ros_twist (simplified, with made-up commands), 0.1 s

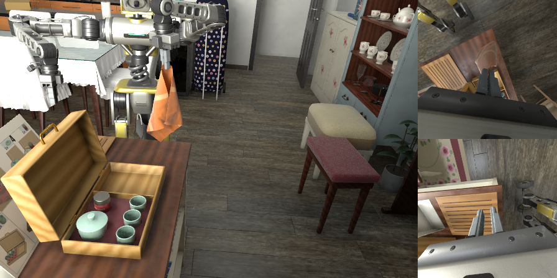R 351 -331 182, 10 0 -99, -99 0 -10, 16. L 481 153 393, -5 6 -100, 70 72 1, 3. Base. Camera 1645 204 726, -87 10 -48, 8 100 6

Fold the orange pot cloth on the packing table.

right_twist: {linear: {x: 0.000, y: 0.000, z: 0.000}, angular: {x: 0.00, y: 0.00, z: 0.00}}
right_gripper: {position: 0.016}
left_twist: {linear: {x: 0.017, y: 0.011, z: 0.000}, angular: {x: -0.05, y: -0.16, z: 1.43}}
left_gripper: {position: 0.006}
cmd_vel: {linear: {x: 0.000, y: 0.000}, angular: {z: 0.00}}
